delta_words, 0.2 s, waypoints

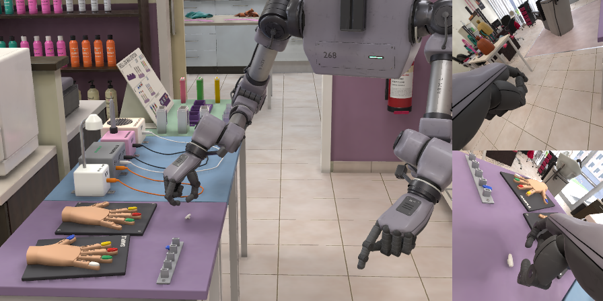R -138 699 1741, -1 100 -2, -83 -2 -56, 11, tips 16 27 108, 22 63 109, 5 43 74, -11 40 66, -27 37 59. L 299 615 1217, -13 99 1, 76 9 65, 0, tips 27 -83 88, 26 -110 121, 5 -41 64, -11 -37 59, -27 -37 55. Base. Camera 739, -1 30 95, 100 2 0

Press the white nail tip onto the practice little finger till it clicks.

R right 6 down 1 away 2 tipaway 1 cw 19 close 2t500502500i500500500m500500500r500500500l500501500 L right 0t500500500i500499500m500501500r500500500l500500500
